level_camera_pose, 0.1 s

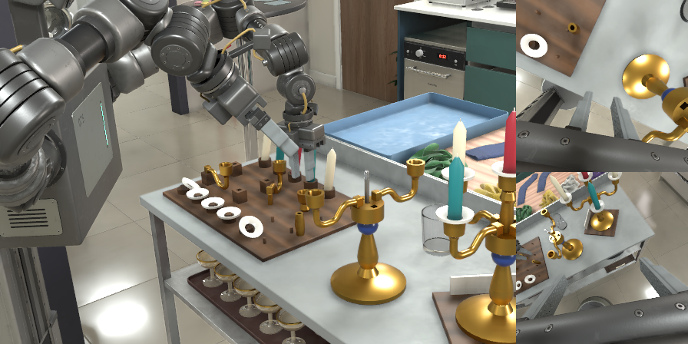R -3 364 1023, 56 78 28, 35 8 -93, 110. L 58 648 1522, 2 100 -3, 77 -4 -64, 30. Camera 889, -3 39 92, 100 7 0
R499591506556578528535508407110 L514662631502600497577496436030

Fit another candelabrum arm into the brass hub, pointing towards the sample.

L507665643502600496584496446030
